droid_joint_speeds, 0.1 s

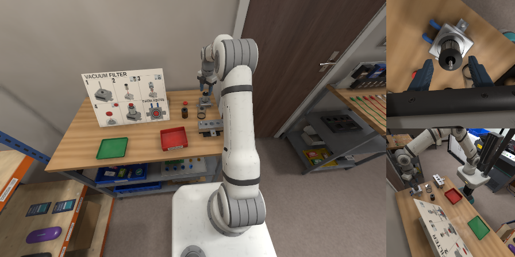R joints 0 41 76 0 63 -130, 699 2 118, 0 0 -100, -77 -64 0, 56. Torso joints 483. Camera -2 143 657, 61 -5 -79, -9 -100 0

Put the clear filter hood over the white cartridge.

[-0.07, -0.50, 0.51, 0.00, -0.02, -0.30, 0.28, 0.000]
